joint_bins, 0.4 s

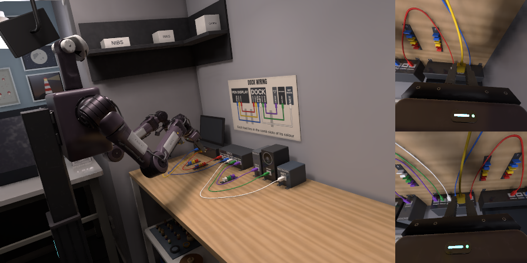R joints 30 4 -35 88 -11 -87 50, 613 -28 135, 51 -4 -86, 9 100 0, 20. L joints 23 -2 9 91 -16 -87 3, 637 239 135, 45 -4 -89, 9 100 0, 20. Torso joints 825. Base. Camera -169 -1217 554, 53 82 -22, 81 -57 -15

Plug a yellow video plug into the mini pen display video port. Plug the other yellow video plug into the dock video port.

150 120 123 62 134 172 125 0 154 140 115 59 138 171 130 0 128 128 128 128
